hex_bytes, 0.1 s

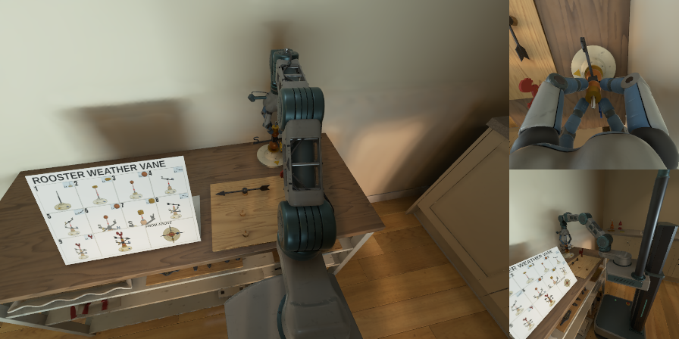R 85 555 728, 0 100 0, 67 0 74, 35, tips 0 -27 158, 27 0 157, 0 27 157, -27 0 158. Base. Head -13 48. Camera 722, 0 75 67, 100 0 0

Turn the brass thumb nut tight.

8008008007FD7FA533C90800800800800800800800800800800800800800800800800800
